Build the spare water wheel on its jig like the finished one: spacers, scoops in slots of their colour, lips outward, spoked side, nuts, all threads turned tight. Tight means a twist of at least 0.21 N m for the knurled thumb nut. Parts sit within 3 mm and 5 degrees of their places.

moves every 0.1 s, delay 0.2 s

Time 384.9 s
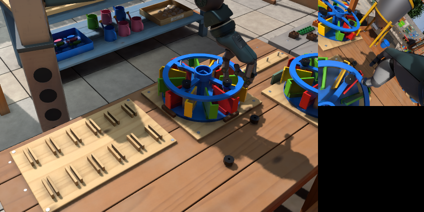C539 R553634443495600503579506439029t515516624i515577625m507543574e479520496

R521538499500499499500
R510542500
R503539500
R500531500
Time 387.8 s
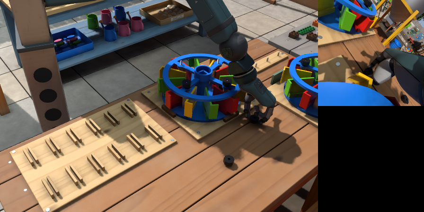C539 R568667442494600504582507443013t515526624i515565626m507543574e491556492

Rt501511497i502489496m500500497
Rt501513496i502488496
Rt501514496i502487496m500500497
Rm500500497
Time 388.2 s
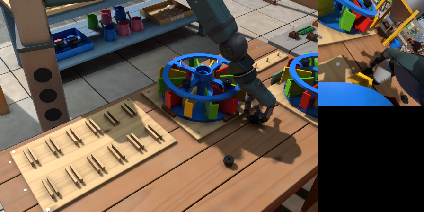C539 R568667442494600504582507443012t515526624i515563625m506544573e491556492

Rm500500497
Rm500500497
hold
R500497500m500500497
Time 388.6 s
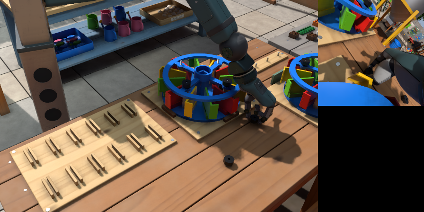C539 R568667442494600504582507443011t516527624i515563625m507544569e491556492

R499483500
R499467500
R500455500m500500497
R500448500
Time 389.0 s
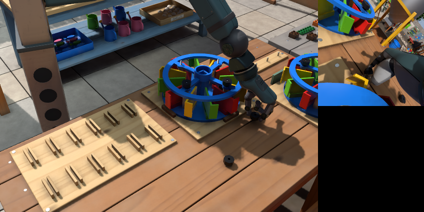C539 R568660442494600504582507443011t516527624i515563625m507544566e490549492

R500445502
R497448506500499500500m500501499
R491463522500497500500
R484480538500496501500
